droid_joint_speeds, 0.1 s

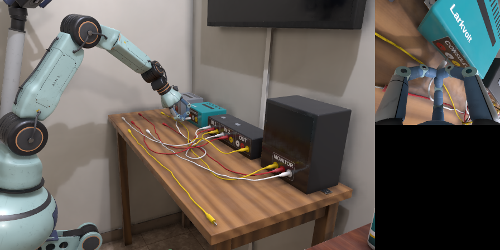R joints -20 16 95 -43 34 125, 615 129 35, 53 -14 -84, 19 -94 28, 0, tips 0 -9 133, 5 2 130, -6 6 134. Torso joints 24. Base. Camera 45 -1046 436, 42 85 -31, 90 -44 1

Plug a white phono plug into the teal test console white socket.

[0.00, 0.04, -0.08, 0.04, 0.03, -0.04, 0.97, 0.000, 0.000, 0.000, 0.000, 0.000, 0.000, 0.000, 0.000, 0.000, 0.000, 0.000, 0.000, 0.00]
